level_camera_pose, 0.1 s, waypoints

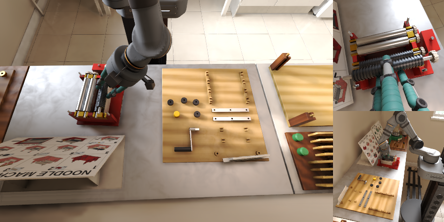R -204 499 286, -61 79 3, -37 -32 88, 37. Base. Camera 632, 2 93 38, 100 -2 0
R449625322439579503463468588037 B500500500

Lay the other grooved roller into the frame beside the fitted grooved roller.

R449626322440580503462468587029
